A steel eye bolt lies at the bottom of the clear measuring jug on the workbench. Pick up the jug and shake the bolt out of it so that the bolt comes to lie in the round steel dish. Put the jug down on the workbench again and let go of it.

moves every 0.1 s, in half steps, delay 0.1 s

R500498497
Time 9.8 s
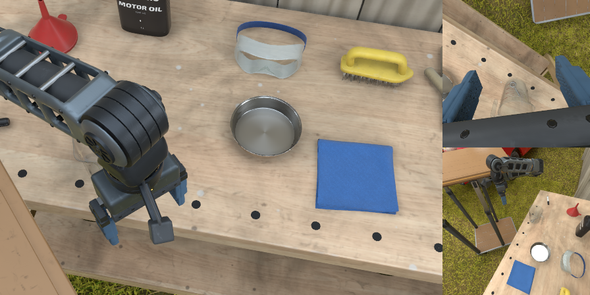C559 R482680332501600500418500443094e411655377

R500496503500496500500
R497496510500492500500e482486499
R495494522500484500500e465468494
R494492535500474500500e458466495
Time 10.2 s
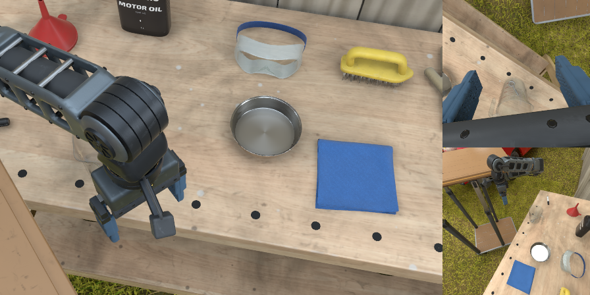C559 R481680334501600499420500439094e410654377

R493492546500468500500
R491494553500464500500
R492494557500462500500
R490494559501462502500
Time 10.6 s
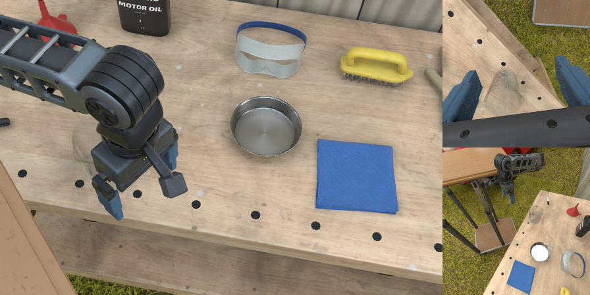C559 R480679345501600499437500422094e402649377

R490498559503462500500
R490500559502462499500
R490500561500462500500
R491502563500462500500
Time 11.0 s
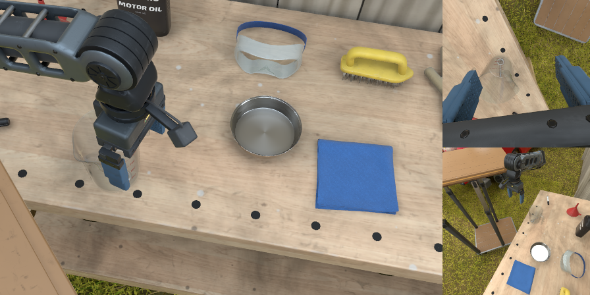C559 R477679358501600500461500408094e395648377

R491504560500462500500
R490508559501462502500
R490510559501462502500
R490512559502462499500
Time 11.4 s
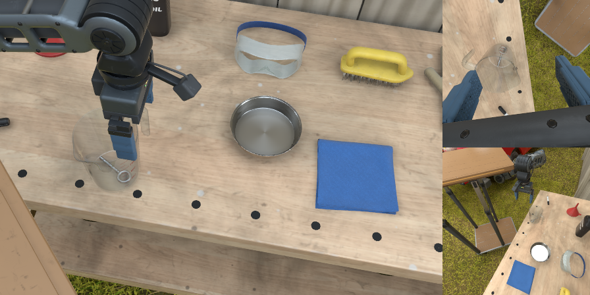C559 R475681371500600499487499401094e390648377

R490514559502462499500
R492518555500462500500
R492520552501462502500
R492522552501462502500e492522509
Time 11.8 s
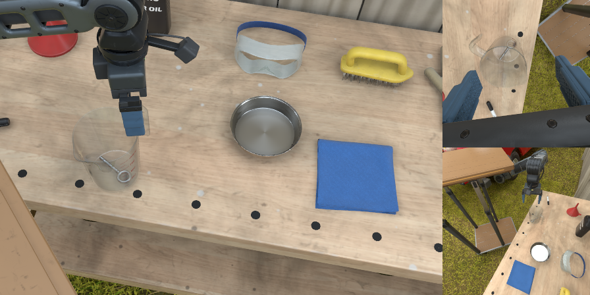C559 R473685383500600499515499401094e387649378

R493526549502462499500e496532514
R493530546502462499500
R492532542501462502500
R494534541501462502500
